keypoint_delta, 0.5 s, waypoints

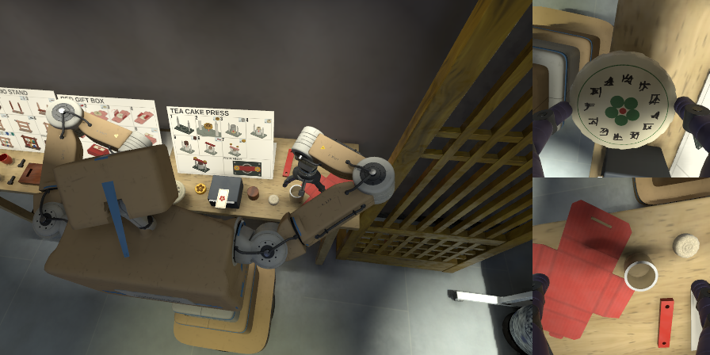R 85 986 485, 0 100 0, -95 0 32, 126, tips 0 -75 146, 0 74 147. L -423 1031 516, 0 100 1, -10 -1 99, 94, tips 0 57 146, 0 -53 147. Base. Camera 1148, -5 88 48, 100 5 0

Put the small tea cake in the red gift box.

R497499499500501500500500501t500500500i500500500 L498500500501500485498500514t500481500i500529498 B504495488
